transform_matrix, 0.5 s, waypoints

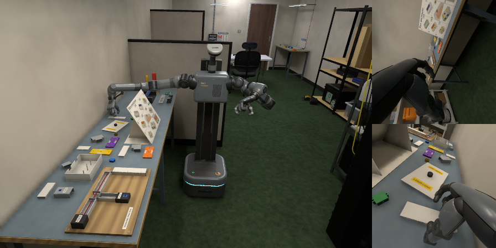R 213 -784 850, -1 29 -96, 99 -15 -6, 30, tips 18 14 108, 27 78 109, 6 44 75, -13 40 67. L 561 199 1041, 63 -4 -77, -9 99 -13, 35, tips 17 -11 112, 27 -82 114, 6 -44 75, -13 -40 67. Base. Camera 1999 -117 1626, -91 -4 -42, -5 100 2
right matrix: 0.159 0.987 -0.013 0.213 0.946 -0.148 0.287 -0.784 0.282 -0.058 -0.958 0.850; gripper: 0.030; thumb: 0.018 0.014 0.108; index: 0.027 0.078 0.109; middle: 0.006 0.044 0.075; ring: -0.013 0.040 0.067
left matrix: -0.767 -0.094 0.634 0.561 -0.155 0.987 -0.041 0.199 -0.622 -0.129 -0.772 1.041; gripper: 0.035; thumb: 0.017 -0.011 0.112; index: 0.027 -0.082 0.114; middle: 0.006 -0.044 0.075; ring: -0.013 -0.040 0.067
base: 0.000 0.000 0.000

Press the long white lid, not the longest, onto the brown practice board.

right matrix: 0.159 0.987 -0.013 0.215 0.948 -0.149 0.281 -0.789 0.276 -0.058 -0.959 0.822; gripper: 0.031; thumb: 0.018 0.014 0.109
left matrix: -0.767 -0.094 0.634 0.561 -0.155 0.987 -0.040 0.199 -0.622 -0.129 -0.772 1.041; middle: 0.006 -0.044 0.076
